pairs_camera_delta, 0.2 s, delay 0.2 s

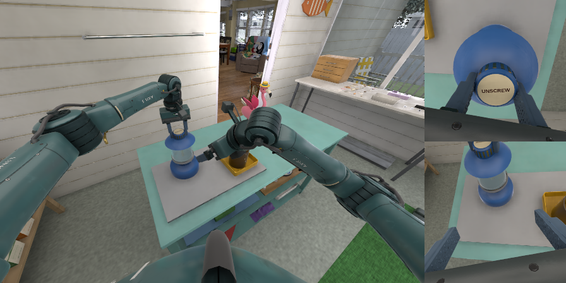R 6 26 460, -46 27 85, 72 -44 53, 110. L -147 -36 621, 0 77 63, -94 21 -26, 52. Base. Camera 604, 0 -77 -63

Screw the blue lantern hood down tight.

R: position x=+0 y=+0 z=+1 rotation rx=-0.1 ry=+0.0 rz=+0.0 grip=+1 | L: position x=-1 y=+1 z=+0 rotation rx=-0.5 ry=+1.6 rz=+2.0 grip=+23 | base forward=+0 left=+0 turn_left=+0.0
